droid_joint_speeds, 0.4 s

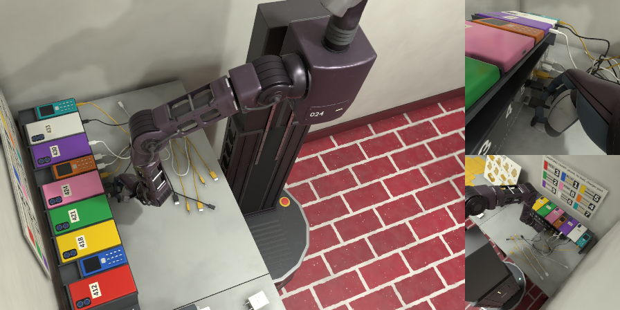R joints -6 71 -77 81 48 -60 -133, -1 -541 21, -1 -52 -85, -100 -4 4, 6, tips 15 26 90, 15 50 92, 6 38 53, -9 36 47, -19 35 43. Torso joints 840. Base. Camera 743 -591 1450, -47 26 -84, 31 94 12

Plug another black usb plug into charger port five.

[0.01, 0.00, 0.01, -0.07, 0.06, 0.03, -0.08, 1.00, 0.000, 0.000, 0.000, 0.000, 0.000, 0.000, 0.000, 0.000, 0.000, 0.000, 0.000, 0.000, 0.000, 0.000, 0.000, 0.000, 0.000, 0.000, 0.000]
